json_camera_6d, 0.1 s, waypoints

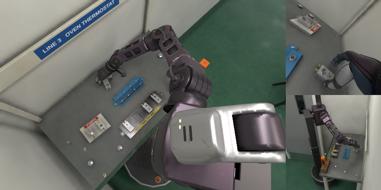R -213 -78 1023, -6 32 95, -90 40 -19, 49, tips 13 8 104, 20 70 105, 6 70 105, -8 34 55, -18 33 50. Base. Camera 1824, 6 -32 -95
{"arm": {"position": [-0.213, -0.078, 1.023], "rotation": [0.441, 0.858, -0.262, -0.895, 0.401, -0.195], "gripper": 0.049, "thumb": [0.013, 0.008, 0.104], "index": [0.020, 0.070, 0.105], "middle": [0.006, 0.070, 0.105], "ring": [-0.008, 0.034, 0.055], "little": [-0.018, 0.033, 0.050]}, "base": [0.000, 0.000, 0.000]}

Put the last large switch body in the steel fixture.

{"arm": {"position": [-0.212, -0.078, 1.023], "rotation": [0.442, 0.858, -0.262, -0.895, 0.401, -0.195], "gripper": 0.049, "thumb": [0.013, 0.009, 0.104], "index": [0.020, 0.069, 0.105], "middle": [0.006, 0.071, 0.105], "ring": [-0.008, 0.034, 0.055], "little": [-0.017, 0.033, 0.050]}, "base": [0.001, -0.001, 0.000]}
